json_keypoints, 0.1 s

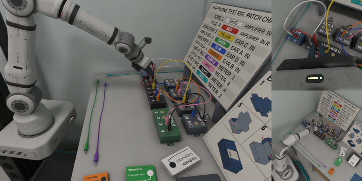R 591 240 907, 45 44 -78, 71 -71 1, 10. Camera 640 -533 1281, -14 84 -53, 99 15 -1
{"arm": {"points": [536.5, 186.8, 1000.0, 580.1, 250.2, 906.7, 601.5, 228.8, 907.0]}}

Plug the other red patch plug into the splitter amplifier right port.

{"arm": {"points": [536.6, 186.8, 1032.7, 583.7, 246.7, 939.5, 598.0, 232.5, 939.7]}}
